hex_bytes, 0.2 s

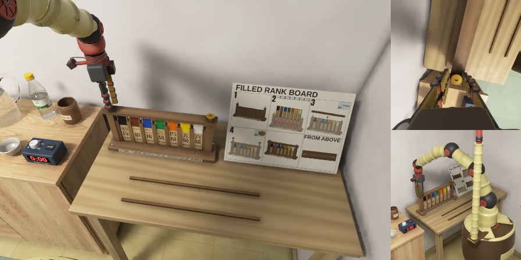R -305 616 733, 0 100 0, 12 0 -99, 36. Base. Camera 1605, 0 72 70, 100 0 0

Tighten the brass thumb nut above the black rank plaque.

7F77EB8027F87E9310BAB800800800
